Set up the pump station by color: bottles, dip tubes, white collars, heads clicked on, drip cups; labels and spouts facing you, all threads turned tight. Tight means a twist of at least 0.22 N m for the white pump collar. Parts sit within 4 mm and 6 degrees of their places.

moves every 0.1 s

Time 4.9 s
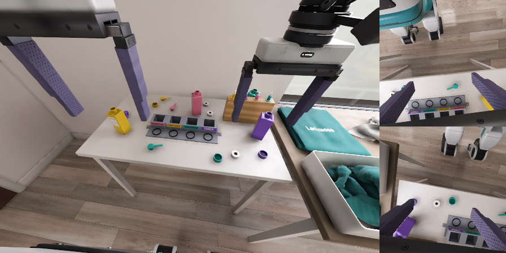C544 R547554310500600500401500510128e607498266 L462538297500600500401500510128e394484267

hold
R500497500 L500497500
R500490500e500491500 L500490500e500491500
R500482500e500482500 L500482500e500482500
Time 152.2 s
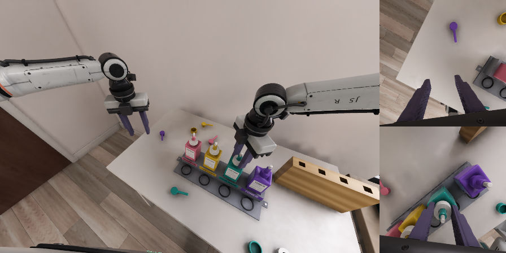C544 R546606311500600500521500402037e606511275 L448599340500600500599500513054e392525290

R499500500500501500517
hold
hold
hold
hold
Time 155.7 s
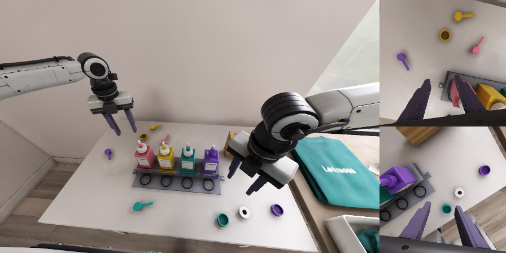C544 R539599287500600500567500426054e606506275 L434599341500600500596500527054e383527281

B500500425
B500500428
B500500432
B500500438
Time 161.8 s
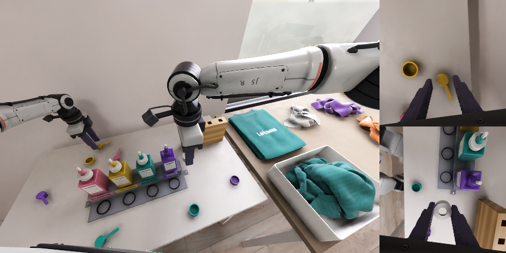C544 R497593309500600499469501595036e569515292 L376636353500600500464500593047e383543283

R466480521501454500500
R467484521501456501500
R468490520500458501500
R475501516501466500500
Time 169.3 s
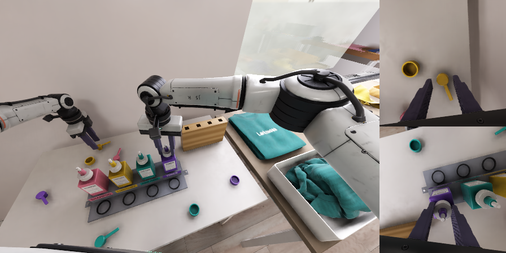C544 R478606320500600500400500507037e548529294 L376636353500600500464500593047e383543283

R500500500500547500500
R500500500500555500500
R500500500500555500500
R500500500500555500500
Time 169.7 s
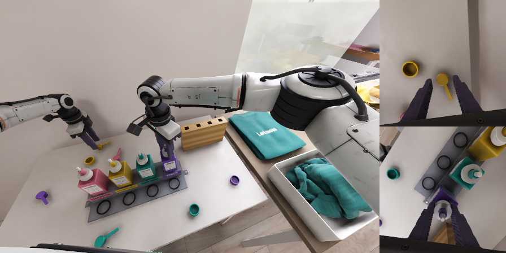C544 R478606320500600500434500575037e548527294 L376636353500600500464500593047e383543283

R500500500500556500500
R500500500500556500500
R500500500500555500500
R500500500500555500500
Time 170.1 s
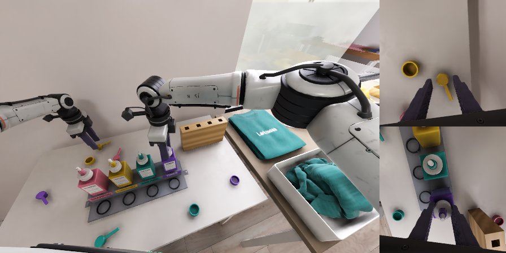C544 R478606320500600500513500599037e547526294 L376636353500600500464500593047e383543283

R500500500500556500500
R500500500500556500500
R500500500500555500500
R500500500500555500500e497491498
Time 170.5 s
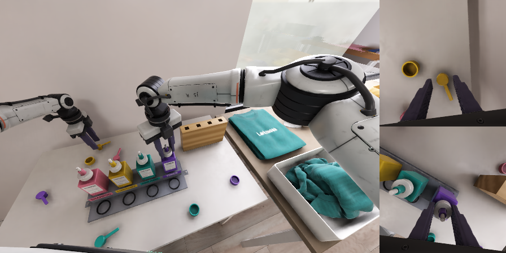C544 R478606320500600500583500555037e546524293 L376636353500600500464500593047e383543283

R500500500500556500500
R500500500500556500500
R500500500500555500500
R500500500500555500500
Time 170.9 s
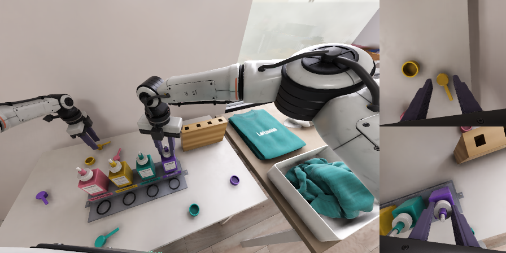C544 R478606320500600500596500474037e545520293 L376636353500600500464500593047e383543283

R500500500500556500500
R500500500500556500500
R500500500500555500500
R500500500500555500500
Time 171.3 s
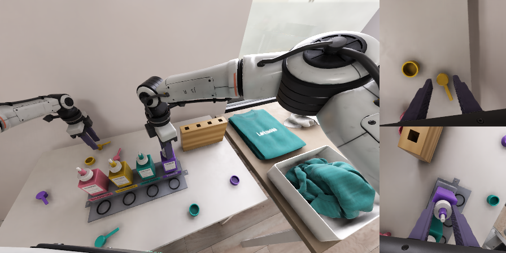C544 R478607320500600500553500415037e544517292 L376636353500600500464500593047e383543283

R500500500500552500510
R500500500500532500500
hold
R500500500500501500500
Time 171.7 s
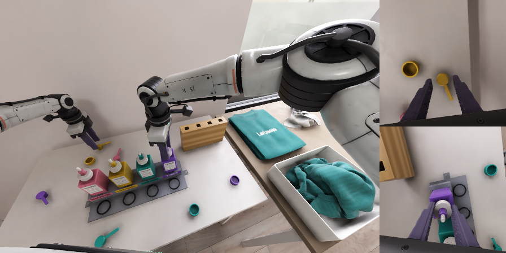C544 R478607320500600500495500400038e543515291 L376636353500600500464500593047e383543283

hold
hold
R500500500500496500500
R500500500500477500500
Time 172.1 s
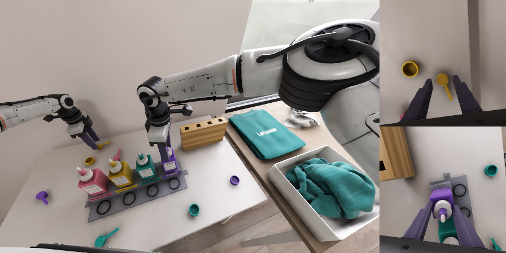C544 R478607320500600500498500400047e543515291 L376636353500600500464500593047e383543283

R500500500500457500500
R500500500501448500500
R500500500500446500500
R500500500500445500500
